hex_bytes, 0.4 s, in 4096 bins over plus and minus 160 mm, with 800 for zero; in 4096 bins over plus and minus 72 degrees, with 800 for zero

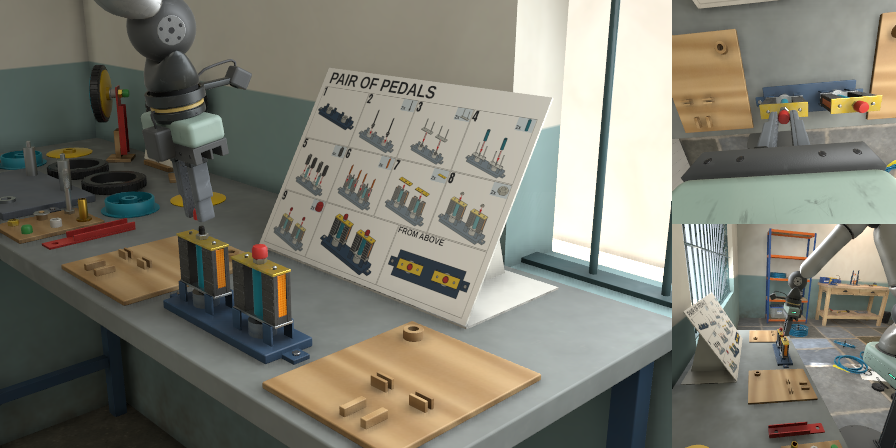R -173 296 1003, 11 99 10, 67 0 -75, 17. Camera 1196, 0 30 95, 100 1 0

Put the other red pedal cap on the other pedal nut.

80D80981C800800800FFE
